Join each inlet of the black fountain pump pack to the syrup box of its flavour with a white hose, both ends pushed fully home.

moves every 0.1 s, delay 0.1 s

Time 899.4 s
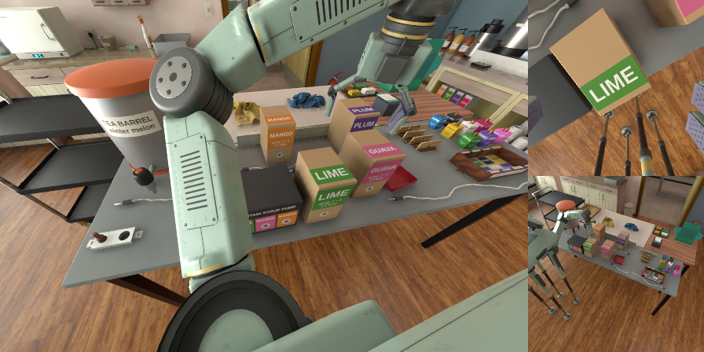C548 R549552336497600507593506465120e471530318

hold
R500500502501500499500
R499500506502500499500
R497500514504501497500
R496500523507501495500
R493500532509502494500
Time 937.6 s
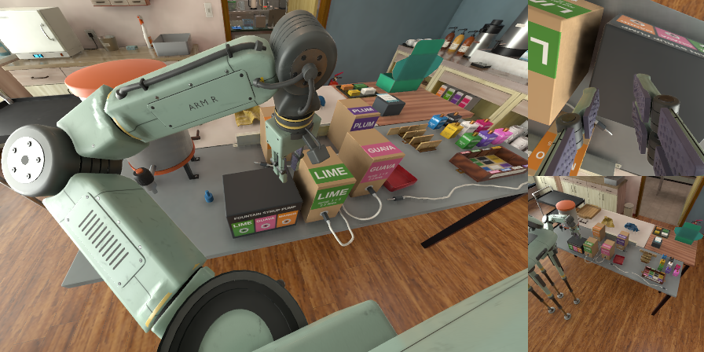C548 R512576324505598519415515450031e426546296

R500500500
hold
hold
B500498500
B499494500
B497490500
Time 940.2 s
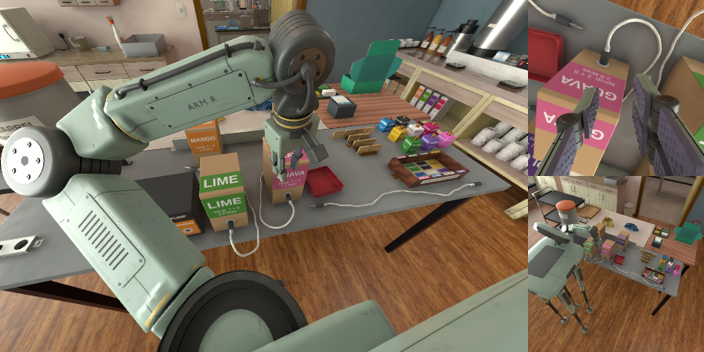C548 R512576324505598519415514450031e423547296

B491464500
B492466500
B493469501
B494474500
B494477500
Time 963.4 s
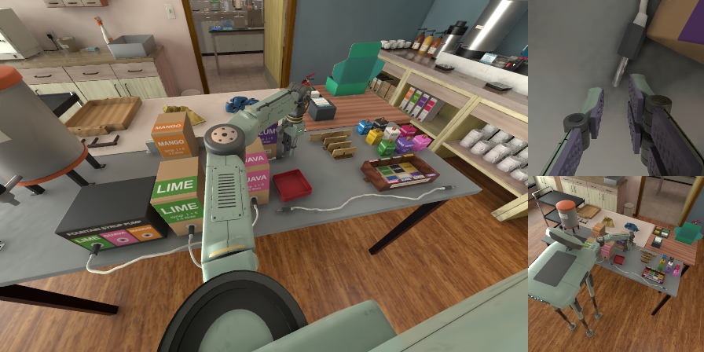C548 R526629405497600498442500581022e475569333

R500509499e497505500
R500504496500501500500e496500499
R501501492500503499500e491499498
R501499487500505499500
R502500482501506498500
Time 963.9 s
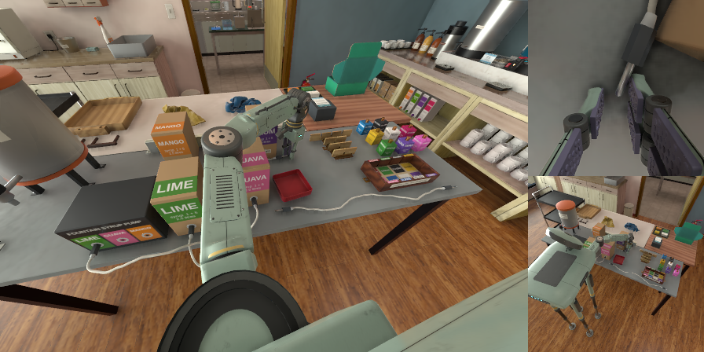C548 R527633403498600498444500583022e473571333

R502501480501507498500
R502500481501507498500
R501500481500507499500
R500500480500508498500
R499500480500509498500e481497492
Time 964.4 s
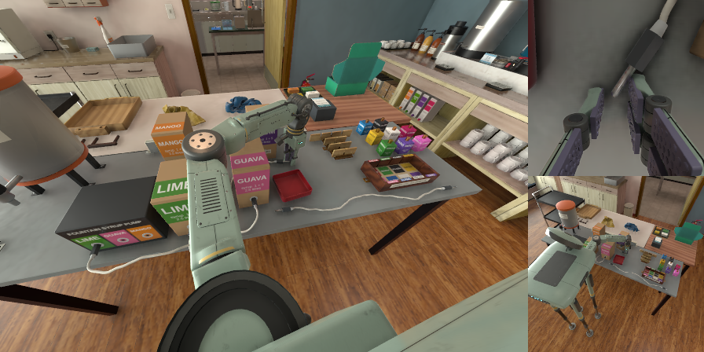C548 R528633393500600500455500589022e463571330

R498499481501509498500
R499499484500507499500
R499500489500505499500
R499500498500508498500
R498499504500511498500
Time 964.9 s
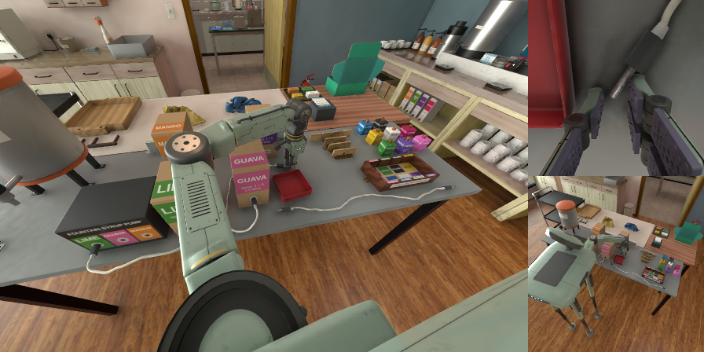C548 R527633385503600502467500594022e455571327

R499499504500508499500
hold
hold
hold
R499500502500505499518
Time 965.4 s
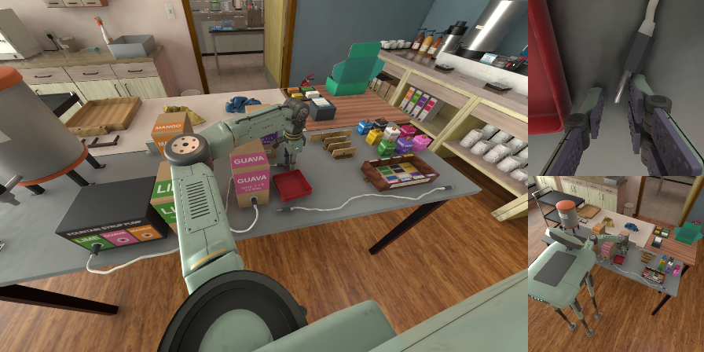C548 R527632386505600501476500597022e455572327

R498500504500509499500
R497500505500510499500
R498500504500510499500
hold
R500500501500502500500
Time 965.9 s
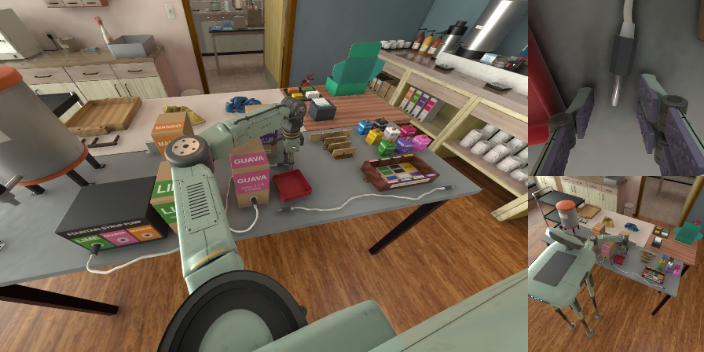C548 R526632388507600500491500600040e455573327

hold
hold
R494500500500501499500
R488499499500503498500e488498494
R481499499500504498500
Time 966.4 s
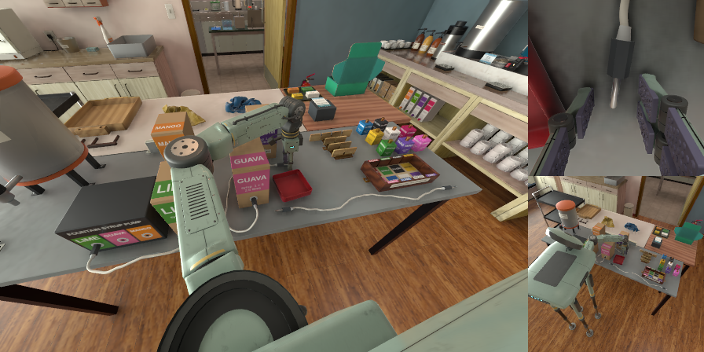C548 R524632388508600500493500600040e454573327

R479500499500504498500
R479501499500504498500
R480501500500504498500
R484501500
R490502500
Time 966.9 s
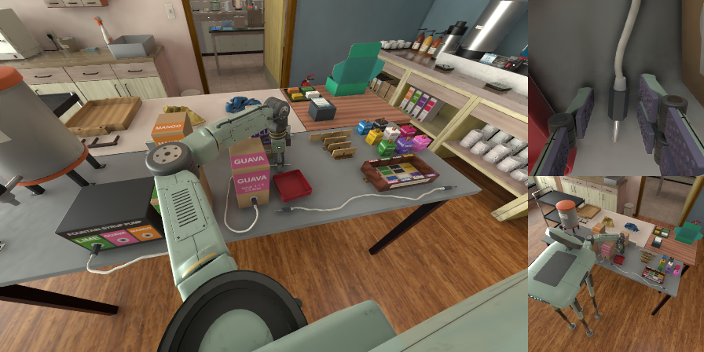C548 R514632388511599500500500600040e446574322

R496502500
hold
hold
R499501500500500500460
hold
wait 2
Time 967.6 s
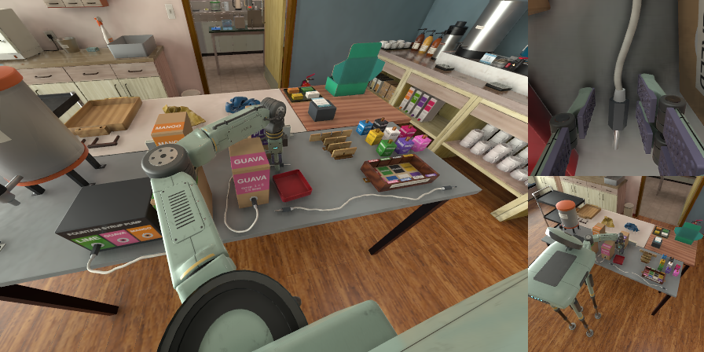C548 R512633388511599500501499600035e444575321

hold
hold
hold
hold
hold
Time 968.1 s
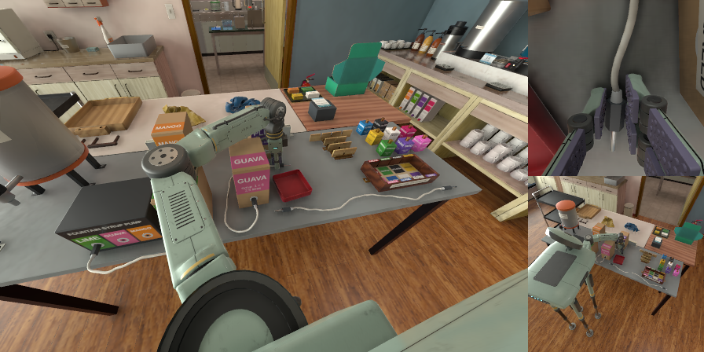C548 R512633388511599500500500600017e444575321

hold
R500495500
R500489499
R500482499e500488499
R500481499
R500488499
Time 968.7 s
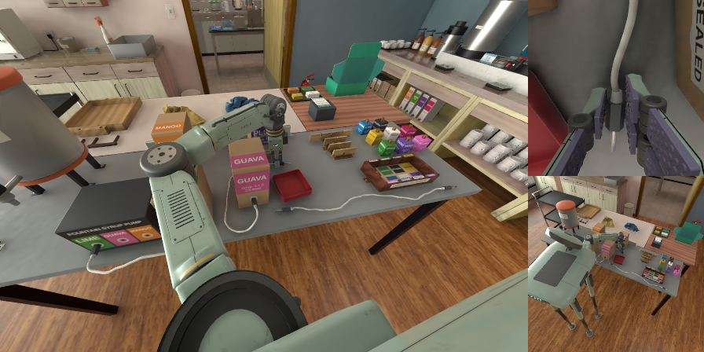C548 R512628387511599500500500600016e444572321

hold
R500500500
hold
R500499500
R500497500
R500493500500499500500
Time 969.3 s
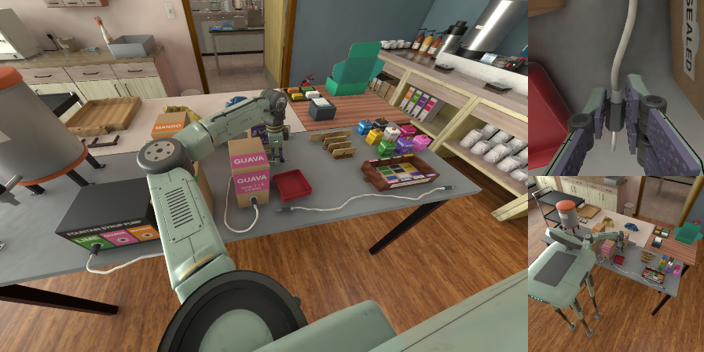C548 R512625387511599500500500600016e444571321

R501484500501497500500
R501475500503496500500
R502465498505494501500e498477495
R504457496506491501500e497473493
R506451491506489500500e497470491
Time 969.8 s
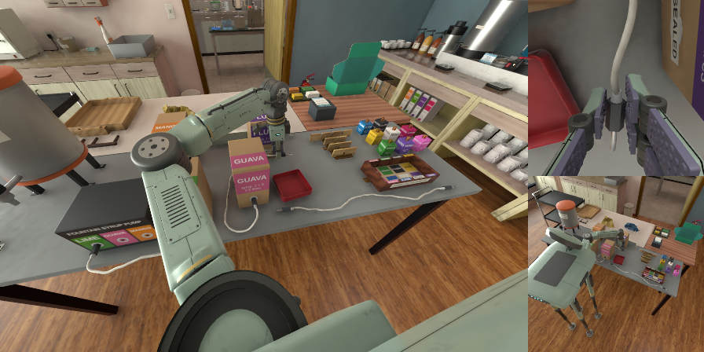C548 R512615387511599505494496600016e443565319

R506451487506488499500e495473489
R505450481506487499500e494471486
R504452476505487499500e493471484
R502455471504488498500e492471481
R500459467503487498500e490477481
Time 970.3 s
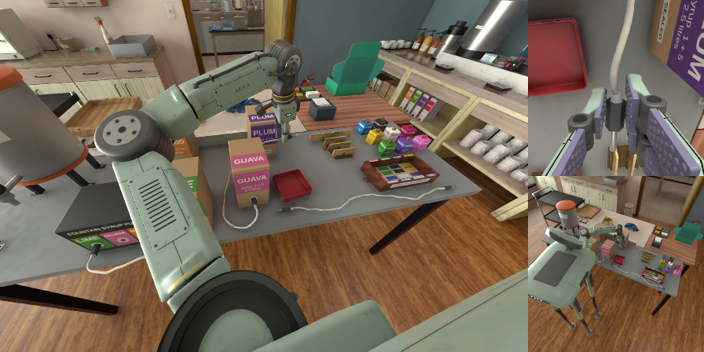C548 R515589379509598519472484595016e440550313

R496468463502487499500e488493486
R493475459501487499500e485497485
R488486455499488499500e481495479
R485493450498488499500e478493473
R483499447497487499500e477496470
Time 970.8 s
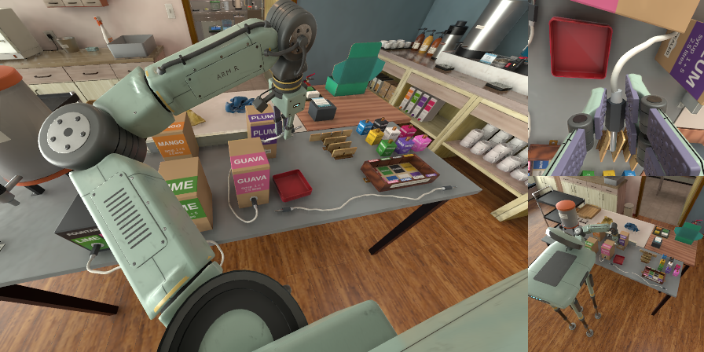C548 R513574358507597525451481585016e433543302

R482501446497487499500e477497468
R479503448496488499500e477500468
R476505449495487499500e477503466
R471508452494487499500e476505461
R468510455492488499500e477505455
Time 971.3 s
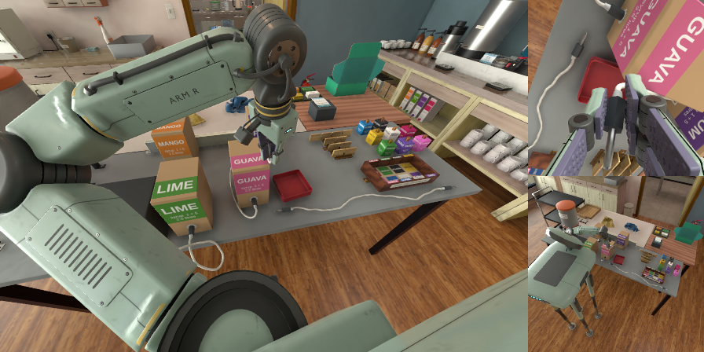C548 R502575331503597524432484571015e420543285

R464512456491488499500e477510452
R460514458490488499500e478518453
R458515462491487500500e480517446
R456516461490487500500e488507433
R455517462491487501500e494505428
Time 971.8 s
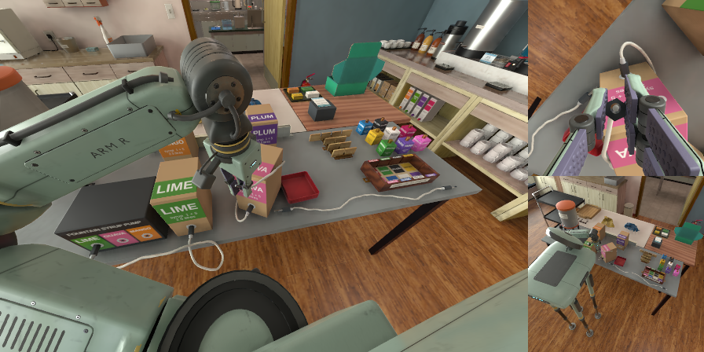C548 R484582310502599514417494555015e408550259

R454518465493487501500e500507426
R453520468494487502500e507507427
R453521472496487502500e515503426
R451521476499486503500e522502426
R448523479501486503500e525507432
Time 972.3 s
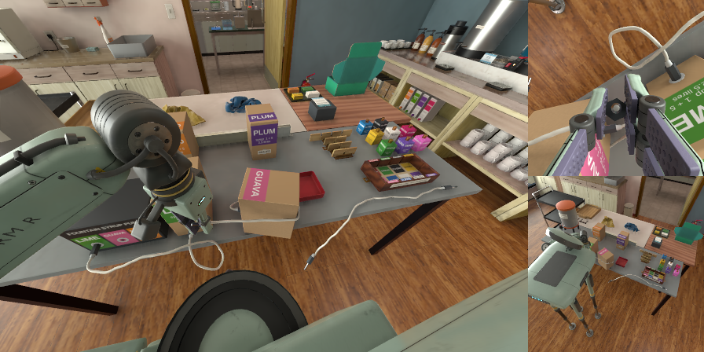C548 R462591292502600503407501536015e409555220

R447524482503486503500e523519444
R447524483503486504500e519529454
R447524483503486504500e521525461
R447525482503486504500e525517463
R446524482503486504500e522522469
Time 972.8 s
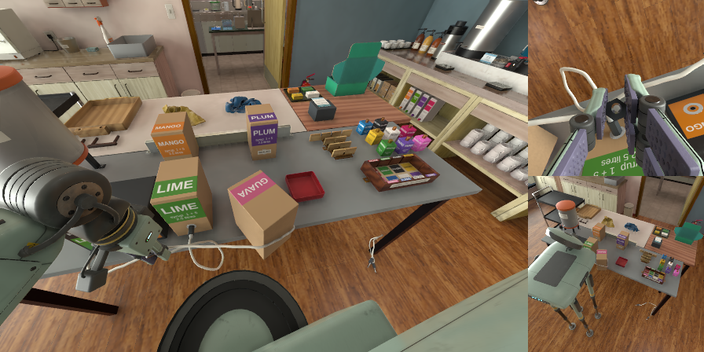C548 R437604282499600507401499513014e421566192

R446524483503486504500e513541481
R448525485503486503500e506559494
R454525488502487502500e503564501
R463523495502487501500e501546507
R471521502501488500500e500514503
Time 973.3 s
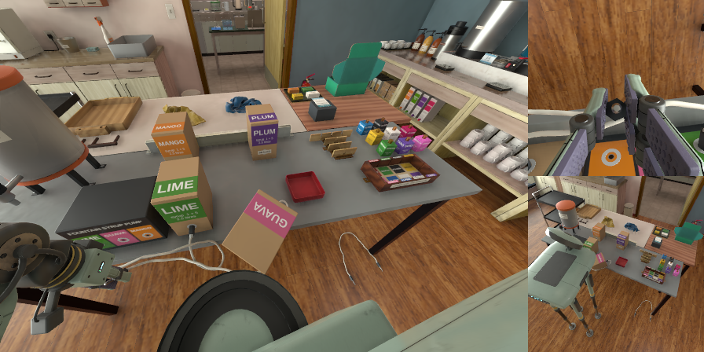C548 R412617273495599512401496489014e428589183

R481517508501490499500e498490500
R486512510502491499500e497483500
R492507509502494499500e497489501
R496504507501496499500
R496496504
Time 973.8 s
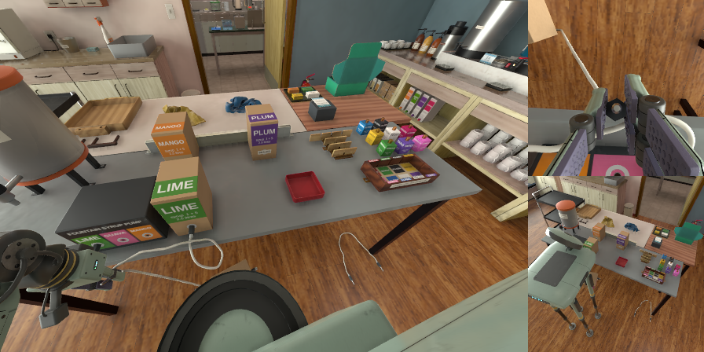C548 R403626276497599512404500473015e427590184

hold
hold
hold
hold
hold
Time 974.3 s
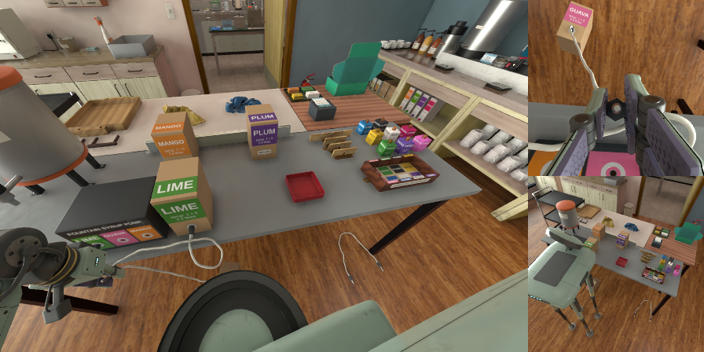C548 R402626277496599513404500471015e426590185

hold
hold
hold
hold
hold
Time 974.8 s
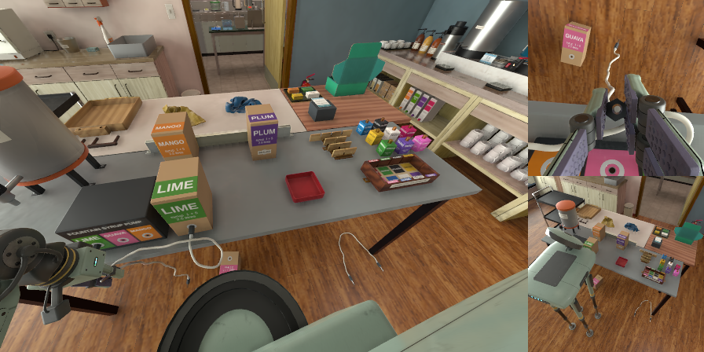C548 R402625277496599513404500471015e426590185

hold
hold
hold
hold
hold
